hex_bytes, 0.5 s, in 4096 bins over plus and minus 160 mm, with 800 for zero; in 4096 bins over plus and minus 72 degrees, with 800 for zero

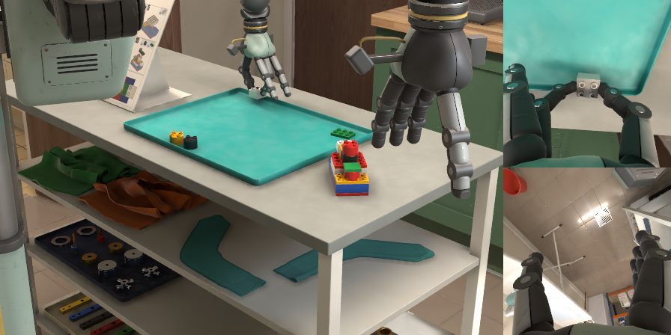R 189 357 839, 0 100 0, -29 0 96, 126, tips 0 -75 145, 23 74 147, 0 74 147, -23 74 147. L 9 662 2007, 2 100 -4, -66 4 75, 26, tips 0 24 145, 23 -88 141, 0 -20 146, -23 -86 142. Base. Camera 702, 0 40 92, 100 1 0

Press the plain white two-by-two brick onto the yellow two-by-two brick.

80080080080080080000080080080080080080080080080080080080099D3BC6508067FD72DE9180080080080081C80C80080080080082F812800800800
